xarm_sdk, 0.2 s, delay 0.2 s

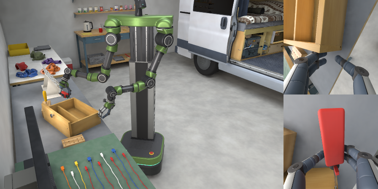R 157 -717 87, 5 1 -100, -85 53 -4, 34, tips 0 -21 141, 12 30 148, -12 30 148. L 446 -243 73, 36 -51 -78, -69 42 -59, 20, tips 0 19 146, 12 -18 147, -12 -18 147. Base. Camera 1976 387 1045, -89 -17 -43, -18 98 -1
right.set_servo_cartesian([156.5, -717.3, 87.2, -178.0, 1.7, -122.1])
right.set_gripper_position(231)
right.move_thumb(0.0, -21.2, 141.2)
right.move_index(11.5, 30.2, 148.1)
right.move_middle(-11.5, 30.3, 147.7)
left.set_servo_cartesian([445.8, -242.9, 73.0, -143.1, -11.8, -130.0])
left.set_gripper_position(133)
left.move_thumb(0.0, 19.0, 145.6)
left.move_index(11.5, -18.1, 146.6)
left.move_middle(-11.5, -17.6, 146.7)
base.move(0.0, 0.0, 0.0)

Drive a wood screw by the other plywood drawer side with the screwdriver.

right.set_servo_cartesian([163.9, -704.8, 84.2, -178.9, 3.1, -122.3])
right.set_gripper_position(129)
right.move_thumb(0.0, 15.3, 120.8)
right.move_index(11.5, -10.5, 129.2)
right.move_middle(-11.5, -10.5, 129.6)
left.set_servo_cartesian([439.2, -252.9, 73.2, -142.9, -12.2, -132.0])
left.set_gripper_position(144)
left.move_thumb(0.0, 19.3, 145.7)
left.move_index(11.5, -20.6, 148.3)
left.move_middle(-11.5, -17.6, 147.0)
base.move(0.0, -0.3, 0.0)
